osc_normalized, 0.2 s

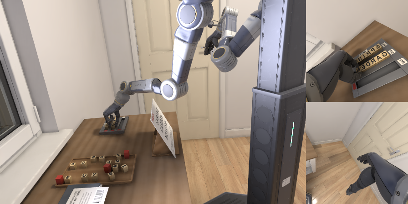R 422 -165 335, 0 0 -100, 100 0 0, 96, tips 15 -12 123, 21 106 124, 4 106 125, -13 107 122, -28 104 102. L 522 461 35, 0 1 -100, -47 -88 -1, 6, tips 16 -32 124, 16 -61 126, 7 -45 62, -10 -43 56, -22 -42 51. Base. Camera -587 724 550, 85 -40 -34, -46 -88 -10

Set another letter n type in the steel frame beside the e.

[0.000, 0.000, 0.000, 0.000, 0.000, 0.000, -1.00, 0.000, 0.000, 0.000, 0.000, 0.000, 0.000, 0.000, 0.000, 0.000, 0.000, 0.000, 0.000, 0.000, 0.000, 0.000, 0.011, -0.005, -0.005, 0.000, 0.000, 0.000, 1.00, 0.000, 0.000, 0.000, 0.000, 0.000, 0.000, 0.000, 0.000, 0.000, 0.000, 0.000, 0.000, 0.000, 0.000, 0.000, 0.000, 0.000, 0.000]
